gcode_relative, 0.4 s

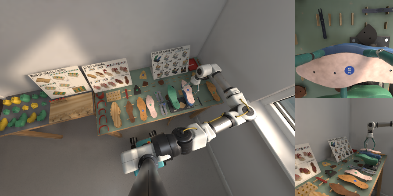R 427 -548 944, 4 4 -100, -83 56 -2, 94, tips 0 -53 200, 46 26 200, -46 27 200. Base. Camera 53 -30 1878, 39 -11 -91, -29 -96 -1

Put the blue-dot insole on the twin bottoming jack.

G91 G1 X1.9 Y-7.5 Z-8.6 A0.0 B0.0 C0.0 S90.5
